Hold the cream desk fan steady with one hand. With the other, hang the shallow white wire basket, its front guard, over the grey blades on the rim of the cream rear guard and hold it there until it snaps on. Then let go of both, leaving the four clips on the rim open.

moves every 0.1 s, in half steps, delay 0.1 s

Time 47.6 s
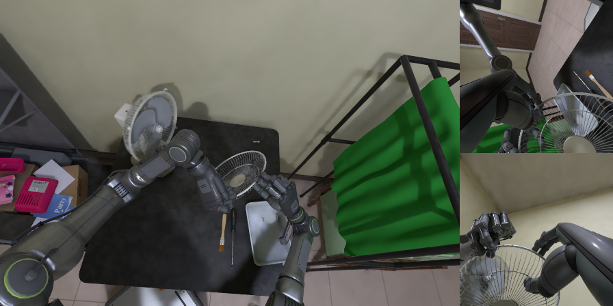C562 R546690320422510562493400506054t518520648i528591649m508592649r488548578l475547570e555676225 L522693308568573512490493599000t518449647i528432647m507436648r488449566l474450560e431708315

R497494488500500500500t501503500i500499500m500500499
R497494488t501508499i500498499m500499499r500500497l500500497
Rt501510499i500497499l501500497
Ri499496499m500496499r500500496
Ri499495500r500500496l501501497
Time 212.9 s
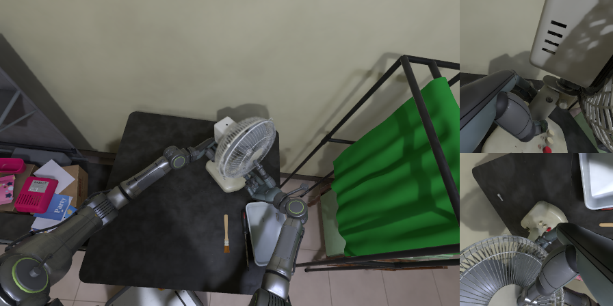C562 R547719346437482575489598514113t518490648i528621650m507621649r488548579l474547571e546684225 L527745371585549479476500403036t519473648i529421649m508417649r488449567l474450561e412721299

hold
R497494494i500499500
hold
R497494494500500500500
Ri500501498
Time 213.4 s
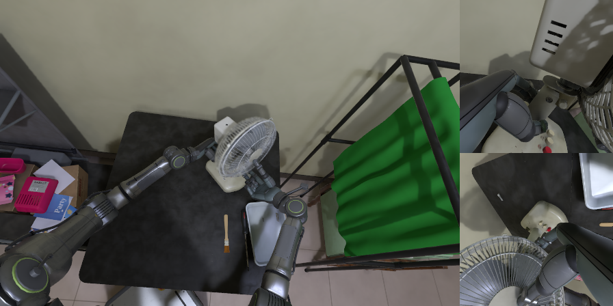C562 R547719347437482575489598514112t518490648i528618650m507621649r488548579l474547571e546683225 L527745371585549479476500403036t519473648i529421649m508417649r488449567l474450561e412721299

Ri500503498
Ri500503497
hold
hold
Ri500500501
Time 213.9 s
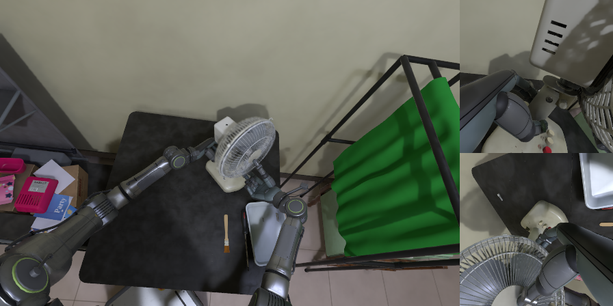C562 R547719347437482575489598513114t518490648i528622647m507622649r488548579l474547571e546683226 L527745371585549479476500403036t519473648i529421649m508417649r488449567l474450561e412721299

Ri500499501
R497498494i500498502
R497500492
R497504492502500502500i500497501
R497506492i500497501m500498500 Lt506457483m498522491
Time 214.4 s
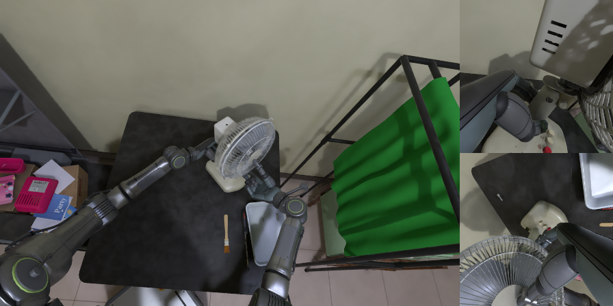C562 R547719347437482575489598514114t518490648i528622649m507622649r488548579l474547571e546683226 L527745371585549479476500403036t519473648i529421649m508417649r488449567l474450561e412721299

R497508492m500499500
R497506492502500502500
R497506492
R497508492
R497506492i499500500
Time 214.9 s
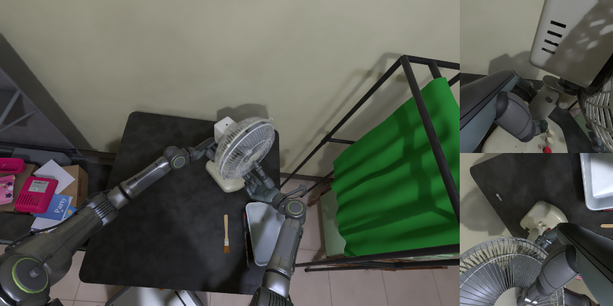C562 R547721346437480575487598515113t518490648i528621649m507621649r488548579l474547571e546682226 L527745371585549479476500403036t519473648i529421649m507417649r488449567l474450561e412721299

hold
Ri500501500
hold
hold
R496496497504500503500
R496498497507500505500e510436529
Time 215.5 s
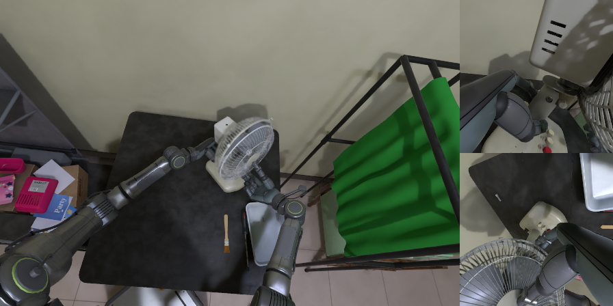C562 R547722346437480575487598515114t518490648i528621649m507621649r488548579l474547571e547680227 L527745371585549479476500403036t519473648i529421649m507417649r488449567l474450561e412721299

R496494497e508458517
R495490493e497506494
R497486492498502498500e492536483
R497486490498500496500t500501500
R497486490496500497500
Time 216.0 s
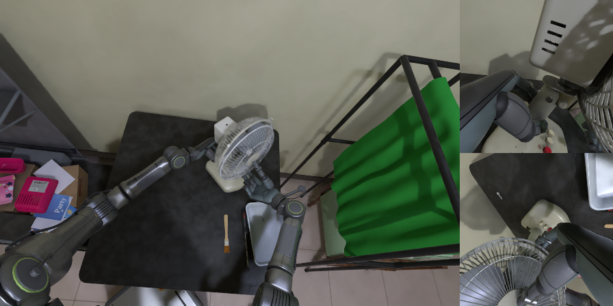C562 R547722347438477575485597518114t518490648i528621649m507621649r488548579l474547571e547677228 L527745371585549479476500403036t519473648i529421649m507417649r488449567l474450561e412722299

R497486490496500497500
R497486490496500497500i500499500
R497486492495500495500
R497486492495500495500
R499486492495500495500
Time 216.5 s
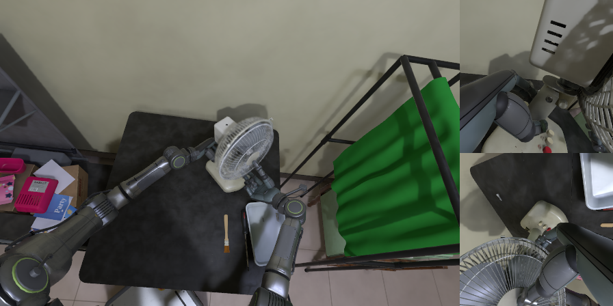C562 R547720347437482575488598514114t518490648i528622649m507622649r488548579l474547571e546683226 L527745371585549479476500403036t519473648i529421649m507417649r488449567l474450561e412721299

hold
R497488494i500498500
R498488496
R498488496
R499488494i500498501m500498501
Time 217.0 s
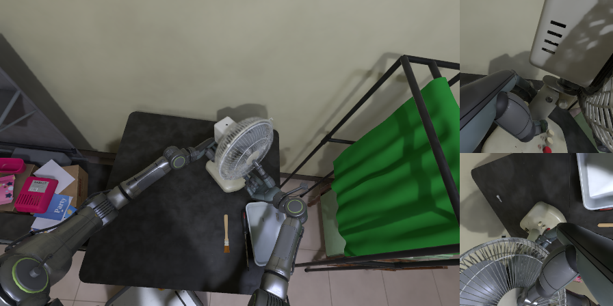C562 R547719346437485576490599512114t518490648i528622649m507622649r488548579l474547571e545684225 L527745371585549479476500403036t519473648i529421649m507417649r488449567l474450561e412721299

R499488494498500498500
R499488494
R499486494
R499486494i499496501m500495500
R499486492500500500500i499495501
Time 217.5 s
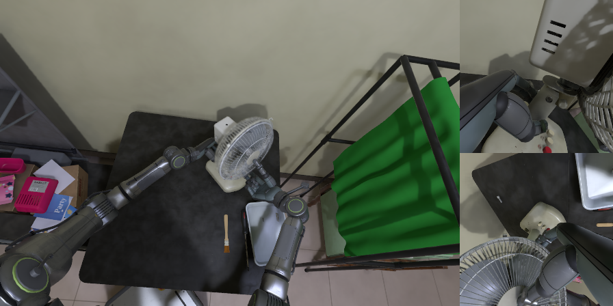C562 R547718346437486576491599511114t518491648i529623649m508624649r488548579l474547571e545685225 L527745371585549479476500403036t519473648i529421649m507417649r488449567l474450561e412721299

Rt500501500i499496501m500496500
Rt500502500
Rt500503500
Rt500504501i500499501
Rt500504501
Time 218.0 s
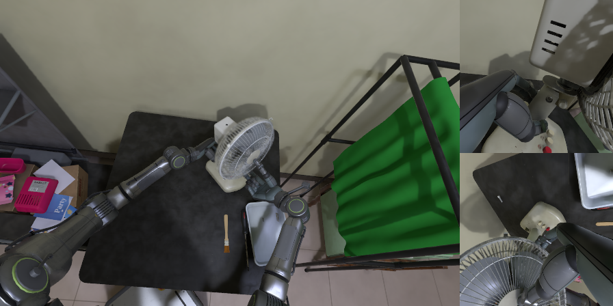C562 R547717346437486576491599511111t518491647i528620650m507620649r488548579l474547571e545685224 L527745371585549479476500403036t519473648i529421649m507417649r488449567l474450561e412721299

Rm500499500
Ri500499500
hold
Rt501502500m500499500
hold
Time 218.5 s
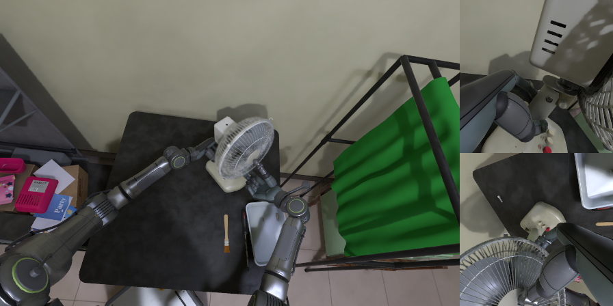C562 R547717346437486576491599511109t518494648i528620650m507620649r488548579l474547571e545685224 L527745371585549479476500403036t519473648i529421649m507417649r488449567l474450561e412721299

Ri500499500m500499500
Ri501500500
Rm500499500
hold
Ri500499500m500499500
Ri499499500
R500496496
Rm500499500
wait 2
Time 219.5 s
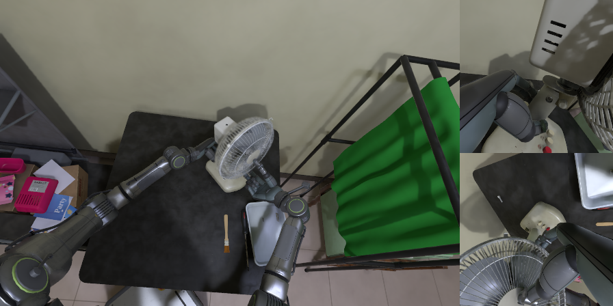C562 R548717346437486576491599511109t518495648i528621649m508621649r488548579l474547571e545685224 L527745371585549479476500403036t519473648i529421649m507417649r488449567l474450561e412721299

R498496496m500499500
hold
Rt500499500
Rt500497500
Rt499496500
hold
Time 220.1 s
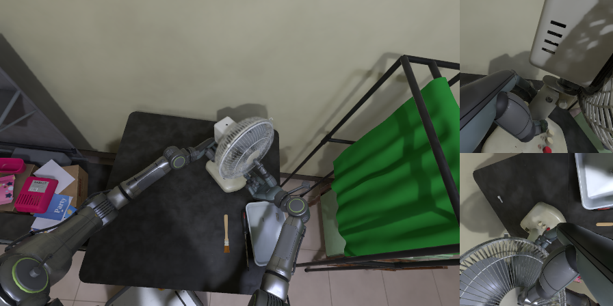C562 R548717346437486576491599511110t518493648i528621649m508621649r488548579l474547571e545685225 L527745371585549479476500403036t519473648i529421649m507417649r488449567l474450561e412721299

R497498494
R499500494498500500500i500500501m500499501
R499502494
R500502496496500500500
R498502496m500499500
R496498498
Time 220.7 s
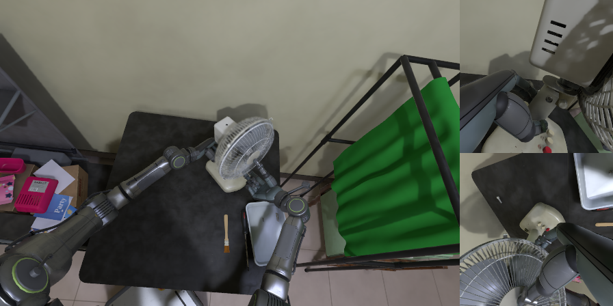C562 R548718346437487576491599509113t518491648i528621649m508621650r488548579l474547571e545684225 L527745371585549479476500403036t519473648i529421649m507417649r488449567l474450561e412721299

R494496501
R494492501
R496490500500500502500
R496488498
R496486498500502502500t501500500
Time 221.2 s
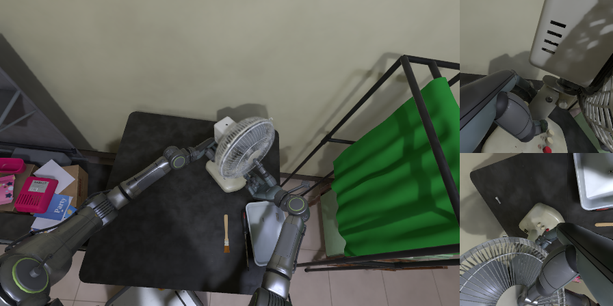C562 R548718347437488576491599508114t517490648i528622649m507622649r488548579l474547571e546682226 L527745371585549479476500403036t519473648i529421649m507417649r488449567l474450561e412721299

R496486498500502502500m500498500
Ri500497500m500497500
R496490498500500502500
hold
hold
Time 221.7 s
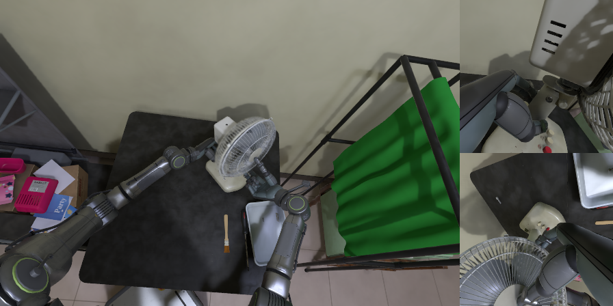C562 R548717347437488577490599507114t518490648i528622649m507621649r488548579l474547571e546682226 L527745371585549479476500403036t519473648i529421649m507417649r488449567l474450561e412721299

R495494495i500498501
Lt505457483i497520493m499523491
Rt499501500
Rm500498501
hold
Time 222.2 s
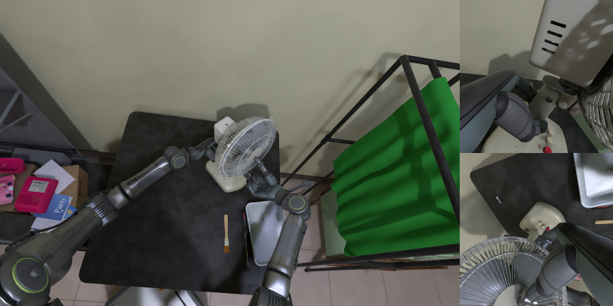C562 R548716347437488577490599507114t518490648i528621649m507621649r488548579l474547571e546682226 L527745371585549479476500403036t519473648i529421649m508417649r488449567l474450561e412721299

Ri500497501
hold
Rt500501500m500499500
hold
hold
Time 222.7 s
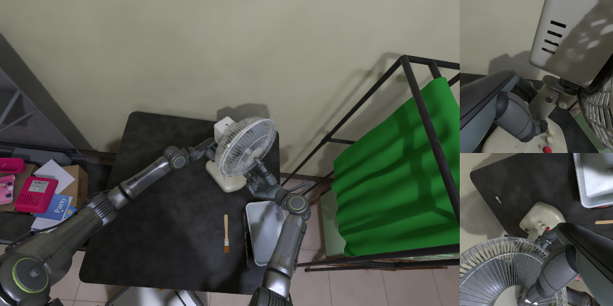C562 R548716347437488577490599507112t518490647i528620649m507620649r488548579l474547571e546682226 L527745371585549479476500403036t519473648i529421649m508417649r488449567l474450561e412721299

Rt500502500i500499501
Rt501503501m501500500
R497498494t501504501
R497502494502500502500m500501500
R497508492504500502500m500501500
R495512493506500501500i500499500
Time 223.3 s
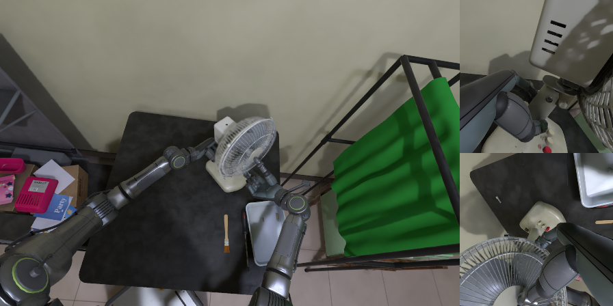C562 R548717347437487577490599508111t518492648i528620650m508620649r488548579l474547571e546682226 L527745371585549479476500403036t519473648i529421649m508417649r488449567l474450561e412721299

R495514491508500501500
R495514493i500499500
R495512493506498501500i500499500
R495510493504498502500
R497508492504500502500
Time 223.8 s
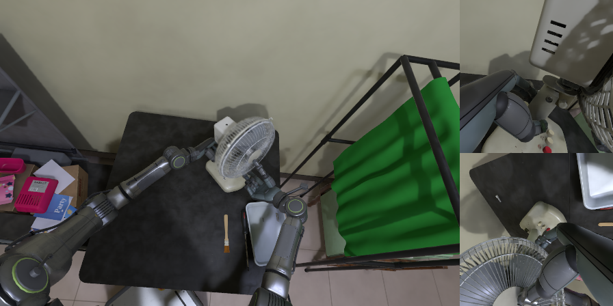C562 R547720347437483576489599512110t518493648i528620649m508621649r488548579l474547571e546682226 L527745371585549479476500403036t519473648i529421649m508417649r488449567l474450561e412721299

R495510493504500502500i500501500
R495508493504500502500
hold
hold
hold
